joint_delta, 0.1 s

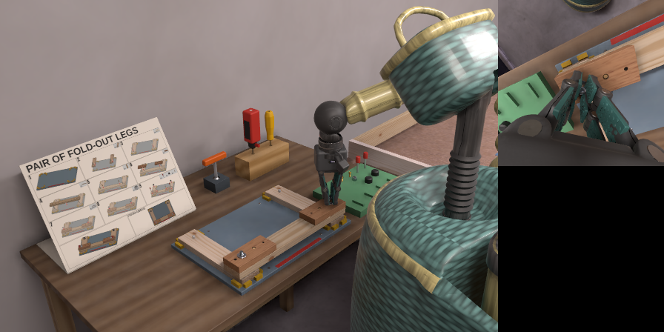R joints 127 48 56 126 107 73 -83, 586 -178 96, 0 0 -100, 49 87 0, 9. Torso joints 504. Camera -418 644 862, 77 -44 -46, -52 -85 -5

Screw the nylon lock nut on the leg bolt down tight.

R521491475500510482762491
